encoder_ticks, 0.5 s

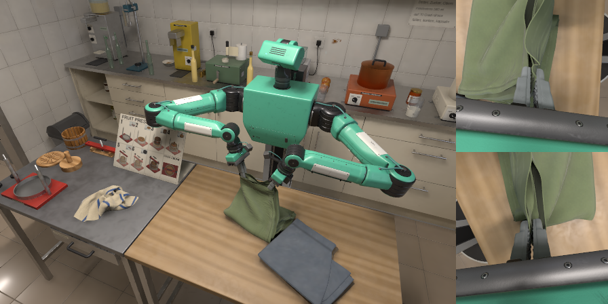R joints 91 41 -93 136 -98 67 18, 393 -49 168, 8 37 -93, 98 -20 1, 5. L joints 78 46 -77 129 -87 77 -18, 418 88 167, -6 -38 -92, -99 16 0, 6. Torso joints 608. Camera 1311 291 985, -74 -34 -58, -41 91 0
3089,2511,994,3595,936,2811,2256,5,2934,2575,1167,3519,1053,2922,1845,6,608

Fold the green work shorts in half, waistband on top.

3001,2467,926,3662,757,2808,2370,4,2852,2614,1113,3604,951,2882,1834,5,609
